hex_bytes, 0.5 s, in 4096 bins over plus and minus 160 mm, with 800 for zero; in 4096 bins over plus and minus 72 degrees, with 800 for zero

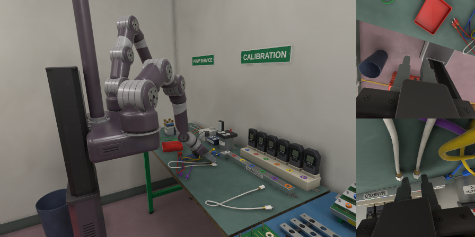R 163 502 1032, 69 70 16, -22 0 97, 23. L -167 226 1276, 1 100 0, 51 0 -86, 23. Base. Camera 533, -1 25 97, 100 5 0

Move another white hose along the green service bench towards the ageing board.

80A7C57F980180F813677800800800800800800C16800800800
